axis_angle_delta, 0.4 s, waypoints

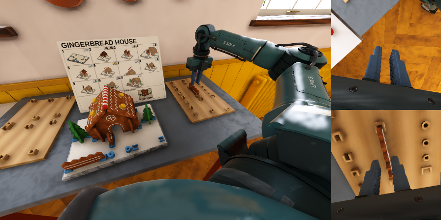R 461 -458 80, 0 0 -100, -23 -97 0, 19. L 348 390 291, 0 1 -100, -94 -35 0, 15. Base. Head -32 43. Camera 100 -44 364, 62 -39 -68, -53 -85 0

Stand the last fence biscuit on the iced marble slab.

right position: 0.1 0.0 -3.5; rotation: 0.46 0.88 0.09 0.5
base: 0.0 0.0 0.0
